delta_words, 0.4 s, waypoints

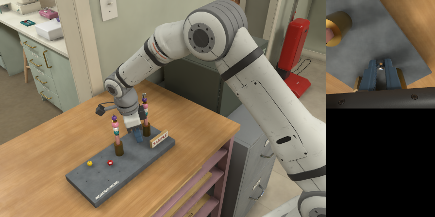R -95 645 712, 17 98 4, -22 0 98, 13. Camera 688, -1 60 80, 100 2 0

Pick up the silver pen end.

R left 2 up 11 ccw 1 close 3
